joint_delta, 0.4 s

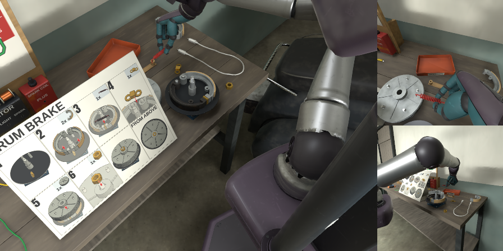R joints 45 69 83 84 -53 53 25, 609 113 139, -31 39 -87, 93 32 -19, 1, tips 15 34 124, 17 55 126, 6 45 63, -10 42 57, -22 41 51. Torso joints 637. Base. Camera -120 406 843, 50 -26 -82, -47 -89 0

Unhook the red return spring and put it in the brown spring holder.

R364583441322478497448499t501511496i502488495m500500500r500500500l500500500 B500500500
